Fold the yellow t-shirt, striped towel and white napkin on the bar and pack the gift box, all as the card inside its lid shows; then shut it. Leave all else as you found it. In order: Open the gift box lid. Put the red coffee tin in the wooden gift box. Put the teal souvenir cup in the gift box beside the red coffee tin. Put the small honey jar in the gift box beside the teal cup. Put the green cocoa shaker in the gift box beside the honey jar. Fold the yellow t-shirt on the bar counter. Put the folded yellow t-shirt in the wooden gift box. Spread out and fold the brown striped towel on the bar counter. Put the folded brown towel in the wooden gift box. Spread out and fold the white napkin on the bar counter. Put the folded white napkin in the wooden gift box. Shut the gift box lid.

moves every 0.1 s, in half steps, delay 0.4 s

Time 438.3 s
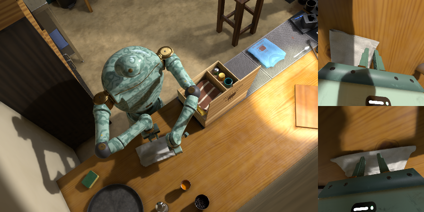C563 R432902384507598482592500540034e374830349 L468904366500600500538501407015e498839431

L474490483500560500500
L474490483499562499500
L473492485499562499505
L469496486499560499500
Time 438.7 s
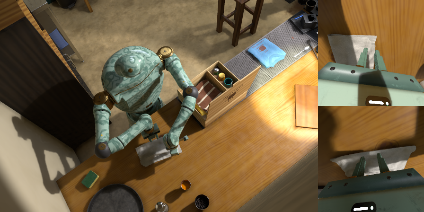C563 R432902384507598482592500540034e374830349 L465903364501600500510500400021e494837429

L463500489497560497503
L460506492497560497500
L459508493499560496500
L458510495499560496500
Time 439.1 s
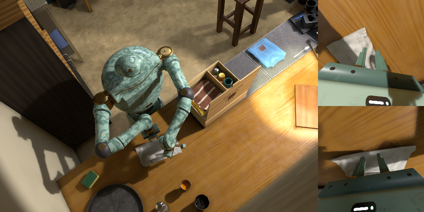C563 R432902384507598482592500540034e374830349 L460901360501600499467500406026e488835426

L456510496497558497503
L465508496499548499500
L475506497499536499500
L486502497500520500500
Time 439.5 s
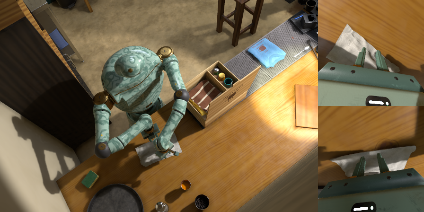C563 R432902384507598482592500540034e374830349 L452902358502600497430500429029e481836424

L494500500500506500500
hold
hold
R500510497500502500500 L500506500500502500500
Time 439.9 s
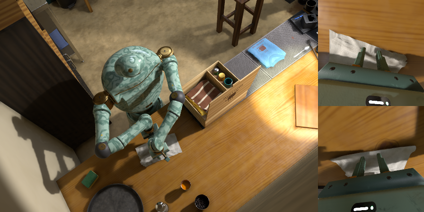C563 R432902384507598482592500540034e374830349 L445904357503600495410500457032e476836423

R500520494500506500500 L499512499500506500500
R499524493500506500500 L497516497500508500500
R500522494500506500500 L497514497500506500500
R500514497
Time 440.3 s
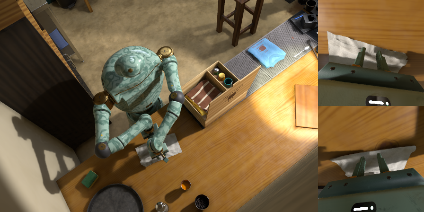C563 R432902384507598482592500540034e374830349 L444904357502600495408500460032e475837423

hold
R499498501 L501500501
hold
hold
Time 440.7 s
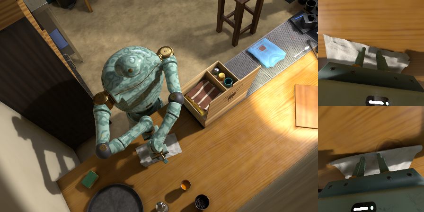C563 R432907383507598482593500536034e374833349 L443907356502600495407500464032e474839422

hold
R500506500 L499504501
R500518500501502499500 L499514501497502500500
R500522497 L499518501
